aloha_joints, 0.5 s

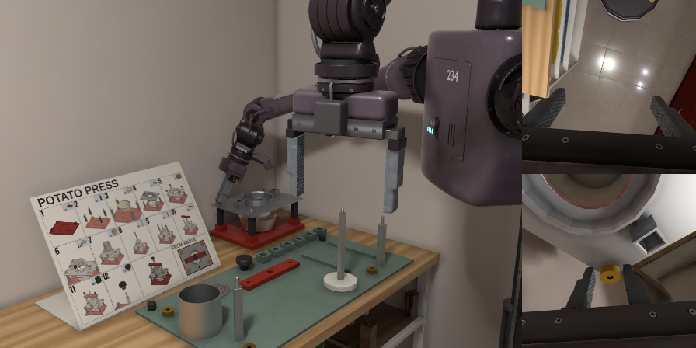R joints 64 73 -84 45 -48 21 65, 503 -680 124, 43 3 -90, -6 100 0, 36. L joints 167 51 -144 123 -82 41 -165, 378 277 423, 0 0 -100, -78 62 0, 110. Torso joints 865. Base. Camera 530 888 615, -9 -96 -26, -100 10 -1
[2.916, 0.887, -2.505, 2.142, -1.424, 0.723, -2.884, 1.00, 1.117, 1.282, -1.474, 0.782, -0.830, 0.362, 1.130, 0.33, 0.865, 0.000, 0.000, 0.000]

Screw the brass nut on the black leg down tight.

[2.917, 0.888, -2.506, 2.143, -1.425, 0.722, -2.885, 1.00, 1.001, 1.350, -1.334, 1.027, -0.792, 0.015, 1.680, 0.18, 0.865, 0.000, 0.000, 0.000]
